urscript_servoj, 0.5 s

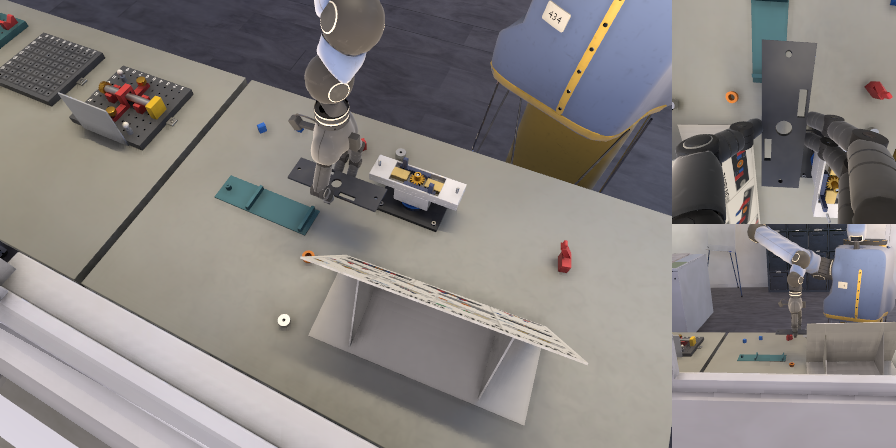R joints 124 24 -118 102 -71 26 -38, 763 -88 990, 2 0 -100, -92 -39 -1, 53, tips 0 -38 176, 15 37 178, -15 37 178. Torso joints 559. Base. Camera 1088 376 1746, -29 -44 -85, -77 63 -6
servoj([2.1706, 0.4240, -2.0578, 1.7889, -1.2419, 0.4585, -0.6648])
rq_move(166)
set_thumb([0.000, -0.038, 0.176])
set_index([0.015, 0.037, 0.178])
set_middle([-0.015, 0.037, 0.178])
set_torso([0.559])
set_base([0.000, 0.000, 0.0000])

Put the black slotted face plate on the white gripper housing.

servoj([2.1848, 0.3532, -1.9487, 1.9155, -1.2386, 0.4761, -0.4421])
rq_move(191)
set_thumb([0.000, -0.027, 0.174])
set_index([0.015, 0.028, 0.176])
set_middle([-0.015, 0.028, 0.176])
set_torso([0.557])
set_base([0.000, 0.000, 0.0002])
